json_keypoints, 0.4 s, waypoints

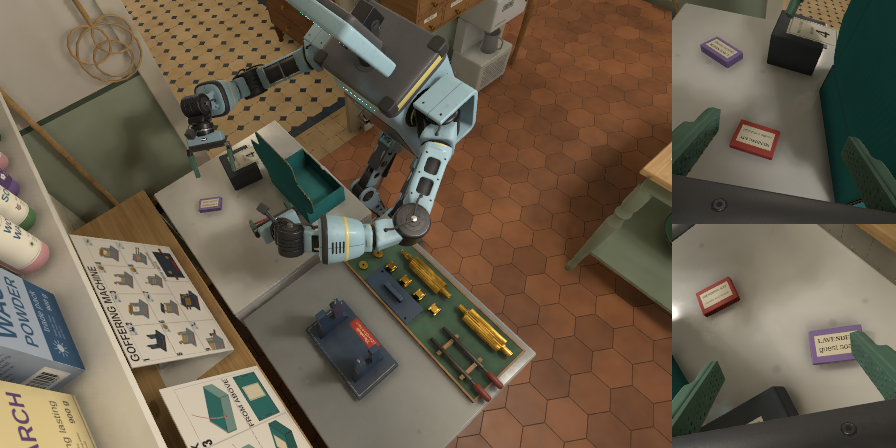R 633 -189 141, 31 55 -78, 87 -49 -1, 110. L 596 84 150, -10 -85 -51, -99 12 0, 106. Base. Camera 764 751 1108, -26 -45 -85, -77 63 -9
{"right": {"points": [596.5, -255.6, 234.3, 576.5, -157.3, 141.8, 689.7, -221.2, 140.8]}, "left": {"points": [608.4, 186.4, 211.7, 533.3, 91.7, 150.3, 658.5, 76.5, 150.1]}, "base": [0.0, 0.0, 0.000]}

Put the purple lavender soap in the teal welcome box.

{"right": {"points": [659.6, -262.5, 177.3, 642.7, -169.3, 79.1, 751.5, -240.5, 78.8]}, "left": {"points": [649.2, 140.2, 149.4, 566.1, 58.2, 80.5, 688.9, 29.5, 82.0]}, "base": [0.1, 0.0, 0.000]}
